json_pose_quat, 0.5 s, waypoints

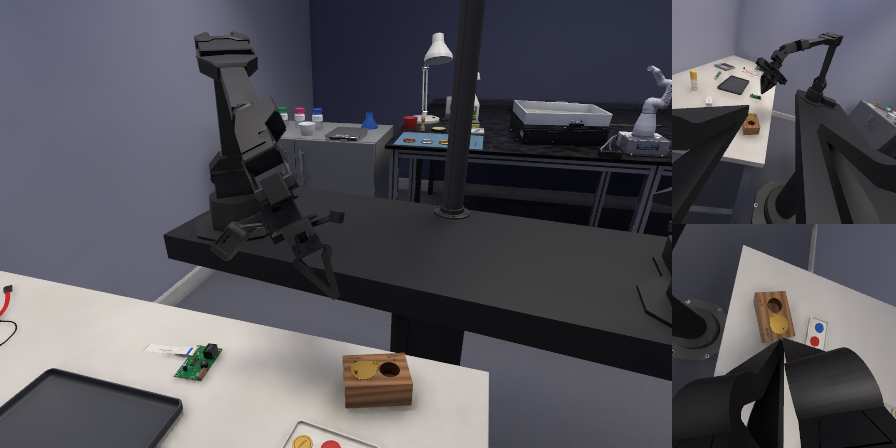R 393 -61 146, 16 55 -82, 79 42 44, 1. L 315 299 285, 3 -99 -16, -100 -4 8, 66. Camera 824 150 463, -83 -38 -41, -41 91 -2
{"right": {"position": [0.393, -0.061, 0.146], "rotation": [0.060, -0.450, -0.842, -0.292], "gripper": 0.001}, "left": {"position": [0.315, 0.299, 0.285], "rotation": [0.468, 0.568, -0.510, 0.446], "gripper": 0.066}}

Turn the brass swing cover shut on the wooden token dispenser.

{"right": {"position": [0.403, -0.046, 0.092], "rotation": [-0.031, -0.307, -0.934, -0.178]}, "left": {"position": [0.316, 0.300, 0.286], "rotation": [0.468, 0.568, -0.509, 0.447]}}
